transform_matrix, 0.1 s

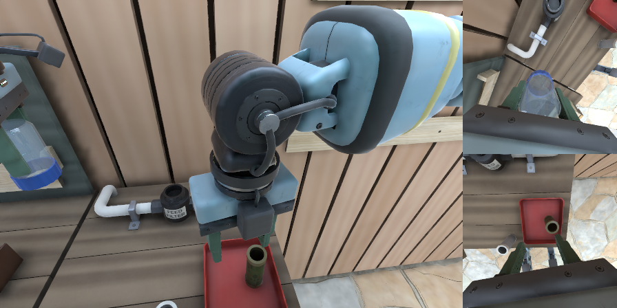R 400 -97 906, 0 0 -100, 0 -100 0, 60. L 593 180 992, 0 0 -100, -100 -7 0, 57. Base. Camera 239 -29 1182, 77 -26 -58, -32 -95 0
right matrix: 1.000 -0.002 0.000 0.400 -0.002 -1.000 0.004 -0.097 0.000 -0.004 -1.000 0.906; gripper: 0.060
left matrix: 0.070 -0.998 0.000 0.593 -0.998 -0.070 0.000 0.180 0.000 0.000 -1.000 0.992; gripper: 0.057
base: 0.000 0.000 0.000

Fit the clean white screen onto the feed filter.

right matrix: 1.000 -0.002 -0.002 0.389 -0.002 -1.000 0.005 -0.048 -0.002 -0.005 -1.000 0.908
left matrix: 0.070 -0.998 0.000 0.594 -0.998 -0.070 -0.001 0.180 0.001 0.000 -1.000 0.992; gripper: 0.047
